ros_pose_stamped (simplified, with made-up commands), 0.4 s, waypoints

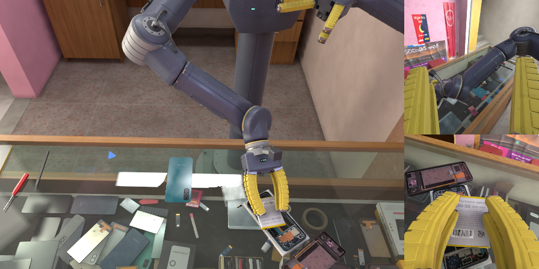R 792 -187 73, 86 2 -50, 3 -100 0, 36. L 471 -66 412, 51 -86 -7, -84 -51 19, 110. Camera 1161 -427 798, -67 11 -74, 16 99 0
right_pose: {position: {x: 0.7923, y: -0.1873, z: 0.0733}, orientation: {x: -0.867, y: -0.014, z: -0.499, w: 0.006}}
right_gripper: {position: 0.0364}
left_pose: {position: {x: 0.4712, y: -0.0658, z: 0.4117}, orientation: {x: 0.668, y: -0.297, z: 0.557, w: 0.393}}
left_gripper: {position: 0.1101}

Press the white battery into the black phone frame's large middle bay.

right_pose: {position: {x: 0.7919, y: -0.1688, z: 0.0718}, orientation: {x: -0.859, y: -0.119, z: -0.492, w: 0.070}}
right_gripper: {position: 0.0337}
left_pose: {position: {x: 0.4713, y: -0.0657, z: 0.4117}, orientation: {x: 0.668, y: -0.297, z: 0.557, w: 0.393}}
